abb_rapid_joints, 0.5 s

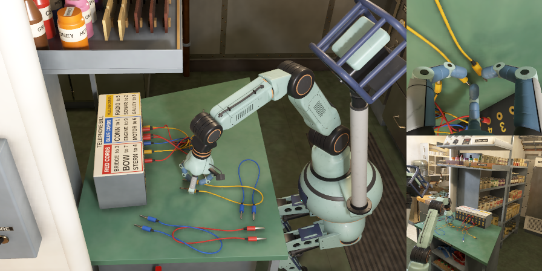R joints -34 17 75 -14 72 21, 500 264 27, 14 -4 -99, 96 27 12, 28, tips 0 -22 133, 19 11 132, -19 11 132. Torso joints 47. Base. Camera 521 1277 1112, -4 -76 -65, -100 3 2
MoveAbsJ [-33.9,16.6,74.8,-14.5,72.2,21.1], vmax, fine, tool0;
g_MoveTo 27.9;
Set_thumb [0.0,-21.9,132.7];
Set_index [18.7,10.7,132.2];
Set_middle [-19.4,11.1,132.4];
Set_torso [47.1];
Set_base [0.0,0.0,0.0];

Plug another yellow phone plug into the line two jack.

MoveAbsJ [-33.5,17.3,78.1,-14.7,68.2,21.4], vmax, fine, tool0;
Set_index [18.9,10.7,132.1];
Set_middle [-19.5,11.2,132.3];
Set_base [0.1,0.0,0.0];
